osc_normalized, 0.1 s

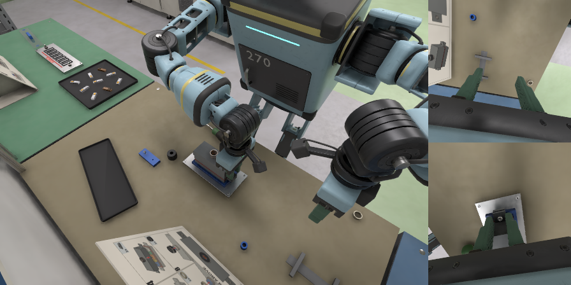R 426 98 917, 1 -1 -100, 100 0 1, 22. L 450 329 1072, 0 0 -100, -100 1 0, 60. Base. Camera 731 288 1504, -47 -41 -78, -65 76 -1

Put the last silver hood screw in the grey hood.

[0.006, -0.011, 0.100, 0.000, 0.000, 0.000, 0.60, 0.000, 0.000, 0.000, 0.000, 0.000, 0.000, -0.08, 0.000, 0.000, 0.000]
